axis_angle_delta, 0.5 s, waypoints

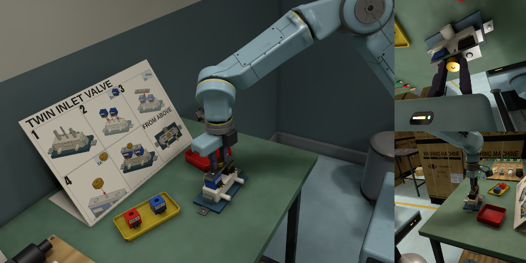R 525 258 102, 0 0 -100, -22 -98 0, 24. Base. Camera 160 803 603, 53 -66 -53, -82 -57 -11

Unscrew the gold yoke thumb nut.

position: 0.4 0.1 0.0; rotation: 0.02 0.01 1.00 25.2; gripper: 3.9
